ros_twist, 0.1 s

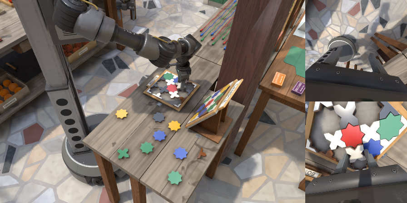R 550 -139 845, 0 0 -100, 1 100 0, 47. L 319 379 983, 0 0 -100, 95 -30 0, 80. Base. Camera 192 -1136 1879, 13 65 -75, 98 -19 0

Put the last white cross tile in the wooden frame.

right_twist: {linear: {x: 0.001, y: 0.002, z: -0.010}, angular: {x: 0.00, y: 0.00, z: -0.09}}
right_gripper: {position: 0.036}
left_twist: {linear: {x: 0.000, y: 0.000, z: 0.000}, angular: {x: 0.00, y: 0.00, z: 0.00}}
left_gripper: {position: 0.080}
cmd_vel: {linear: {x: 0.000, y: 0.000}, angular: {z: 0.00}}
